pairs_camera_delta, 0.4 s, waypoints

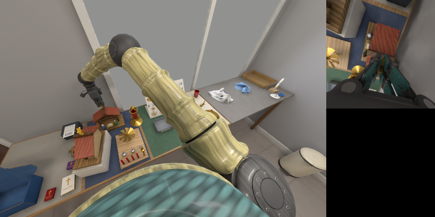R -504 -36 874, 0 71 71, -42 -64 64, 7. Base. Camera 825, 0 -70 -72

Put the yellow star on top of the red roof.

position x=+1 y=+9 z=+11 rotation rx=+0.4 ry=-0.2 rz=+0.2 grip=-7 | base forward=+0 left=+0 turn_left=+0.0
